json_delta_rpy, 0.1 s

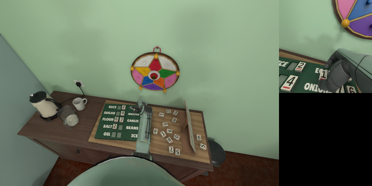R 707 -165 64, 26 35 -90, 85 -52 4, 30, tips 20 22 149, 20 90 150, 8 52 89, -13 48 79. Base. Head -16 49. Camera 105 -22 968, 63 -19 -75, -28 -96 0

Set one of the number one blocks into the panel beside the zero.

{"arm": {"position": {"x": 0.6, "y": 0.0, "z": 5.0}, "rotation": {"roll": -2.1, "pitch": 1.2, "yaw": 0.5}}}
